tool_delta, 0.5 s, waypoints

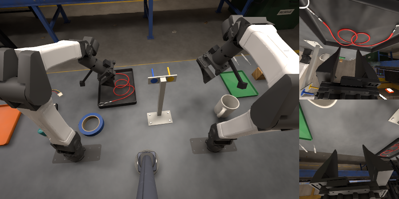R 279 465 420, -18 94 28, -81 2 -58, 75. L -196 558 472, 61 78 10, -15 -1 99, 46. Camera 632, 0 84 55, 100 0 0

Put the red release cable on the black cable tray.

R500500500 L485479461484510472511
